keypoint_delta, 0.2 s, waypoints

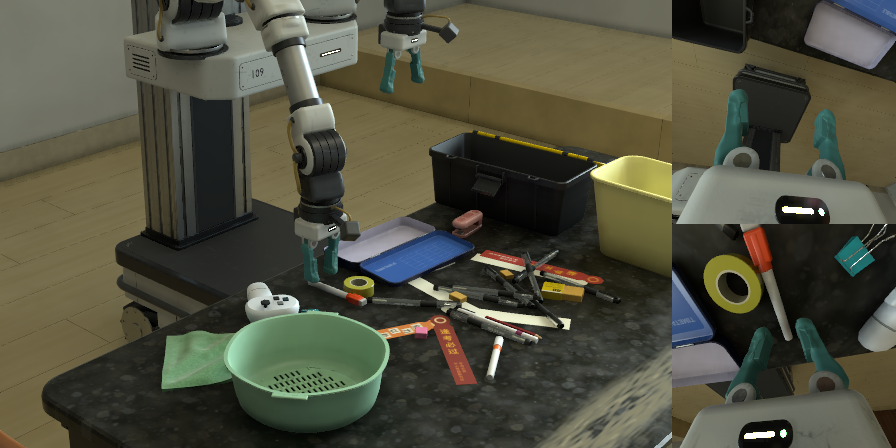R -21 759 1595, 0 100 0, -67 0 -74, 26. L 118 542 1906, 0 100 0, -67 0 -74, 72. Camera 1225, 0 39 92, 100 0 0

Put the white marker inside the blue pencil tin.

R501519501499501499498500500 L500500500501500500501501500
